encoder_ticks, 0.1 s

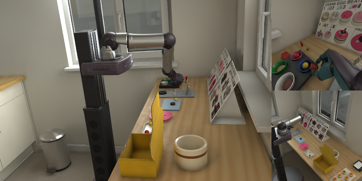R joints -18 95 44 84 -4 -28 -8, 368 525 53, -30 56 -78, 88 47 0, 8, tips 15 29 125, 16 62 126, 6 44 68, -10 41 61, -21 40 55. Torso joints 911. Base. Camera 692 -1524 719, -30 90 -32, 96 28 -10
1841,3125,2549,3001,2003,1734,1953,8,15,29,125,16,62,126,6,44,68,-10,41,61,-21,40,55,911,0,0,2048

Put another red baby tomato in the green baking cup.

1842,3117,2549,3007,2008,1734,1953,0,16,35,123,17,56,125,6,44,68,-10,41,61,-21,40,55,911,0,0,2048
